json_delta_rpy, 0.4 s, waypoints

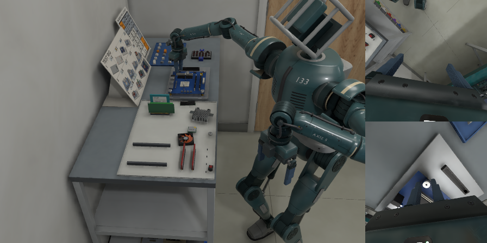R 184 -770 903, 0 0 -100, -93 -37 0, 26. L 413 262 1114, 0 0 -100, 0 100 0, 110. Base. Camera 1015 811 1916, -37 -70 -62, -87 50 -4

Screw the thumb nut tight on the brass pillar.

{"right": {"position": {"x": 0.3, "y": 0.1, "z": 0.0}, "rotation": {"roll": 0.1, "pitch": 0.0, "yaw": 53.9}}, "left": {"position": {"x": 0.0, "y": -0.1, "z": 0.2}}, "base": {"forward": 0.1, "left": 0.1, "turn_left": 0.0}}
